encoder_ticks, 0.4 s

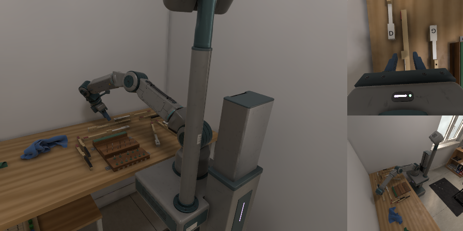R joints -10 63 18 51 138 -80 -59, 720 103 64, 0 -45 -90, -100 -1 0, 42. Torso joints 450. Base. Camera -475 560 649, 70 -58 -41, -62 -78 5
1939,2762,2254,2634,3623,1133,1375,42,450,0,0,2048

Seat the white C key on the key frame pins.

1941,2787,2252,2639,3615,1159,1393,42,450,0,0,2048
